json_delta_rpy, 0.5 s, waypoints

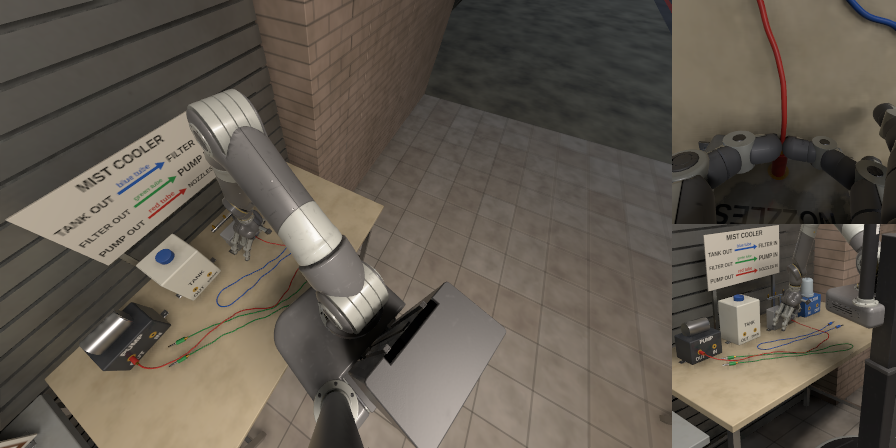R 591 42 46, 14 5 -99, -35 94 0, 0, tips 0 -14 158, 30 94 176, 0 9 160, -30 96 176. Base. Camera -9 109 917, 39 -37 -85, -68 -73 0

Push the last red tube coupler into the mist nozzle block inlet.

{"arm": {"position": {"x": -21.6, "y": -5.8, "z": 7.8}, "rotation": {"roll": -0.3, "pitch": 0.9, "yaw": 0.2}, "grip": 0.14, "thumb": {"thumb_x": 0.0, "thumb_y": -9.8, "thumb_z": -0.4}, "index": {"index_x": 0.0, "index_y": 26.7, "index_z": -16.2}, "middle": {"middle_x": 0.0, "middle_y": 13.6, "middle_z": 0.4}, "ring": {"ring_x": 0.0, "ring_y": 27.6, "ring_z": -18.4}}, "base": {"forward": -0.4, "left": 0.0, "turn_left": 0.0}}
